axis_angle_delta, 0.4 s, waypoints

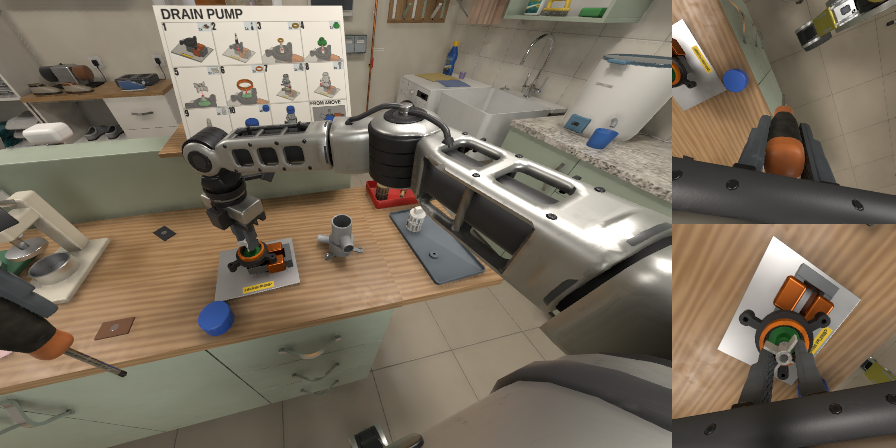R 496 42 102, 0 0 -100, -76 -65 0, 23. L 280 200 287, -2 -1 -100, -74 67 1, 29. Base. Head -20 44. Camera 117 -28 473, 68 -25 -69, -34 -94 0

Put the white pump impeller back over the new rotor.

right position: 0.0 0.0 -0.8; rotation: 0.45 -0.88 0.12 0.1; gripper: 0.0
left position: 0.0 0.0 0.0; gripper: 0.0
base: 0.0 0.0 0.0
head: 0.1 0.0
